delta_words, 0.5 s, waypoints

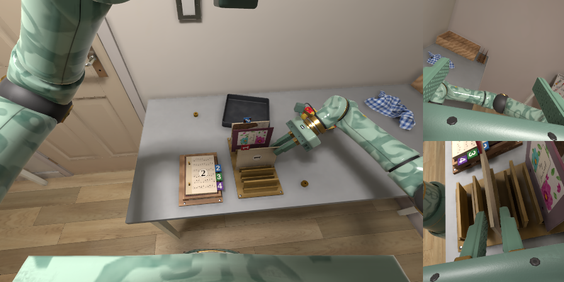R 224 490 322, -72 66 -22, -9 22 97, 18. L 117 20 225, 99 7 15, 17 -23 -96, 110. Base. Head 0 54. Camera 594, 0 81 59, 100 0 0

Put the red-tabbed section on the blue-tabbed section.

R left 2 down 1 tipaway 0 close 8 L right 0 B500500500
